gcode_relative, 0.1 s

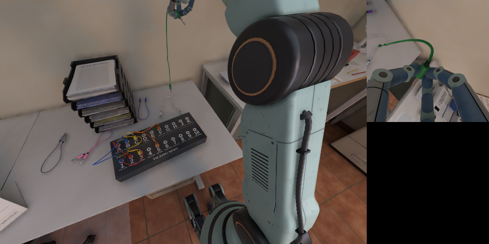R 657 -19 1287, 70 -13 -70, 27 -86 43, 6, tips 0 -22 146, 4 2 146, -6 2 148. Base. Camera 54 184 1394, 58 -21 -79, -34 -94 0

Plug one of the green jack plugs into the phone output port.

G91 G1 X0.0 Y0.0 Z0.0 A0.0 B0.0 C0.0 S14.7
